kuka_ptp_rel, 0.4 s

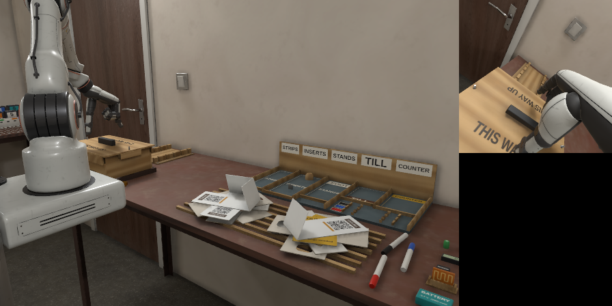R joints -58 25 99 -62 49 76, 492 501 202, 4 2 -100, 100 6 4, 96, tips 22 -14 176, 22 145 177, 9 62 106, -14 57 94, -30 55 85. Torso joints 580. Base. Camera -315 -903 470, 73 63 -25, 65 -76 -2

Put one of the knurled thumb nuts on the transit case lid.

PTP_REL {A1 2.51, A2 -9.92, A3 9.34, A4 5.06, A5 -8.21, A6 -10.35}
GRIP(64.5)
SET_thumb({thumb_x -0.7, thumb_y 17.7, thumb_z -0.4})
SET_index({index_x -0.9, index_y -16.1, index_z -0.3})
